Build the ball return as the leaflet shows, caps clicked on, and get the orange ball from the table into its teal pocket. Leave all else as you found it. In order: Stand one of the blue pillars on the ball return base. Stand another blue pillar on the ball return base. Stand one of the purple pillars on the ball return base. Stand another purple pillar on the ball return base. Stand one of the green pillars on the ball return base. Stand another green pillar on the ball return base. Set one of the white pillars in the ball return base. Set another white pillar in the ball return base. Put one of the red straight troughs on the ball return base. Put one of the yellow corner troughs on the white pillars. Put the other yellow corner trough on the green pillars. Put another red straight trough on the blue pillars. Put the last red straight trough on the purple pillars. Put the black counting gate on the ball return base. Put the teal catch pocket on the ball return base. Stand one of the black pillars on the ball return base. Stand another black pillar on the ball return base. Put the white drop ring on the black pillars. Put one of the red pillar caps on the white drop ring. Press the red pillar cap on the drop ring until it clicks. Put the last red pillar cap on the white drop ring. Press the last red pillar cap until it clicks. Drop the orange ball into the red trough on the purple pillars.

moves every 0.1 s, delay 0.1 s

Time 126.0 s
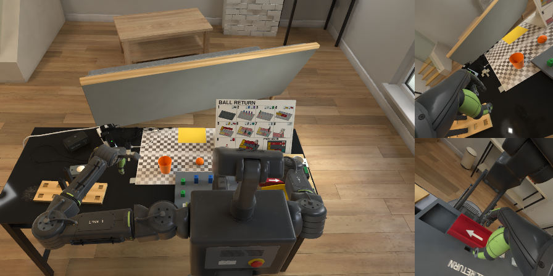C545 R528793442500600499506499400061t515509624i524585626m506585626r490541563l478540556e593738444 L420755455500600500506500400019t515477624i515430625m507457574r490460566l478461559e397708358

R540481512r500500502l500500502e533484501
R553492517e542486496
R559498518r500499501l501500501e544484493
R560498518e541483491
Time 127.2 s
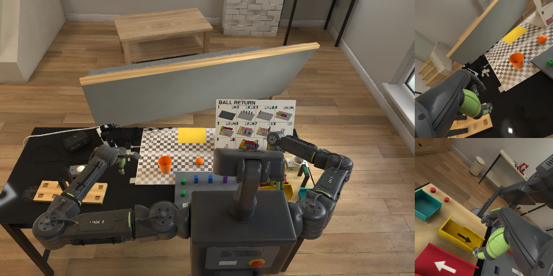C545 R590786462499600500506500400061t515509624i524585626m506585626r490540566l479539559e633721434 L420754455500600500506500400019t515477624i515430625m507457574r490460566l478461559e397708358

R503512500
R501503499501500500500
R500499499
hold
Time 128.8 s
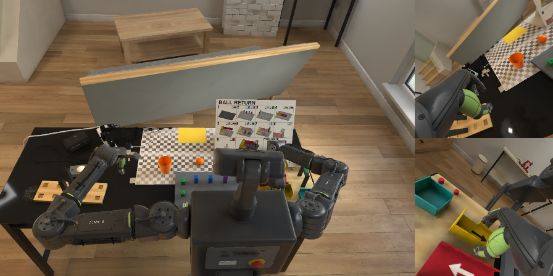C545 R593801463500600500506500400049t515514625i524578626m506578626r490540566l479539559e631727434 L420755455500600500506500400019t515477624i515430625m507457574r490460566l478461559e397708358

Rt502529494i499487498m500486496r500500497l500500497
Rt503532492i498485497m500484495r500500497
R500497499500501500500t503533491i498483496m499482494r500500497l501500497
R500489499r500500497e502492501
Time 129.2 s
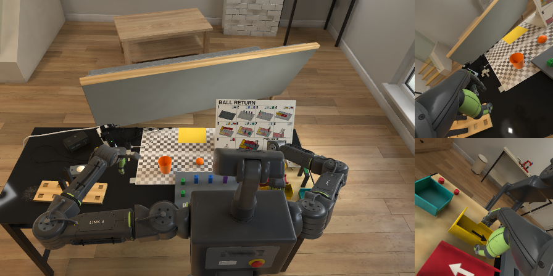C545 R593801463500600500506500400046t515516624i524577626m507577625r490540563l479539557e631727434 L420755455500600500506500400019t515477624i515430625m507457574r490460566l478461559e397708358

R499480498500502500500m499482495r500500497l501501498
R493473497500507500500i499483497m500483495r500500497l500500498
R486471496500513500500
R478477495500520500500r500501497l500500498
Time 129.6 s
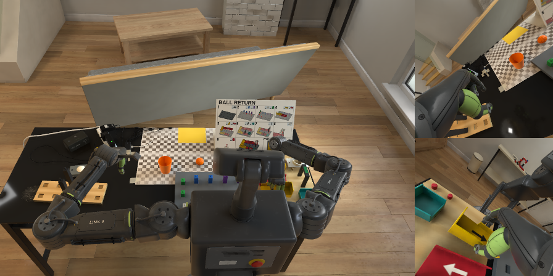C545 R590792462500600500498500400046t516516625i523577625m506577625r491540559l479540554e632724433 L420755455500600500506500400019t515477624i515430625m507457574r490460566l478461559e397708358

R473486493500525500500
R470493492500528500500
R470496492500529500500r499501499l500501499e505501496
R470497491500529500500e506500495
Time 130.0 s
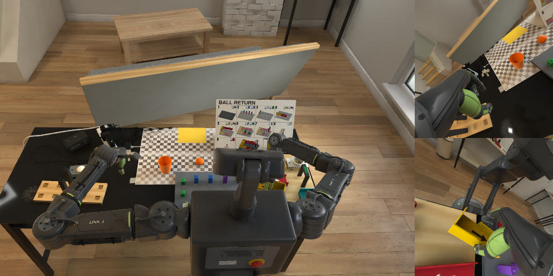C545 R578787460500600500462500408046t516516625i524577625m506577625r491541557l479540552e634723432 L420755455500600500506500400019t515477624i515430625m507457574r490460566l478461559e397708358

R470497491500530500500e507501494
R469497492501529500500r500501499l500501499
R469497492501529500500
R469497492501530500500
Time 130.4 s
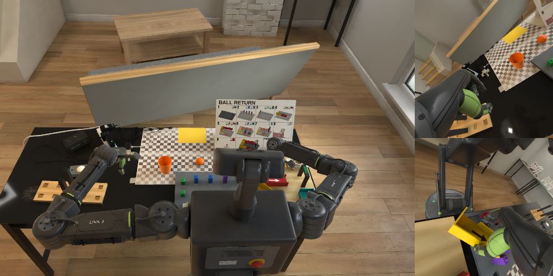C545 R565785456501600500427501432046t516516625i524577625m506577625r490542556l478541551e636724430 L420755455500600500506500400019t515477624i515430625m507457574r490460566l478461559e397708358

R470497492500530500500
R470497492501529500500
R469497492501529500500e501495501
R469497492501530500500e497495504
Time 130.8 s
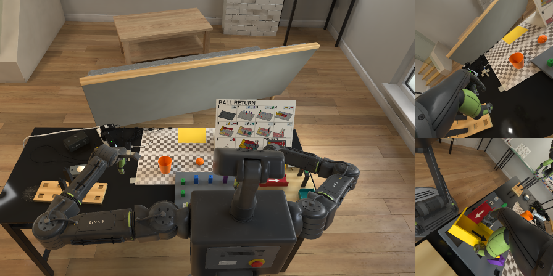C545 R551784453501600499405501470046t516516625i524577625m506577625r490542556l478541551e638724429 L420755455500600500506500400019t515477624i515430625m507457574r490460566l478461559e397708358

R470497492501530500500
R470497492501529500500
R469497492501529500500
R469496492501530500500
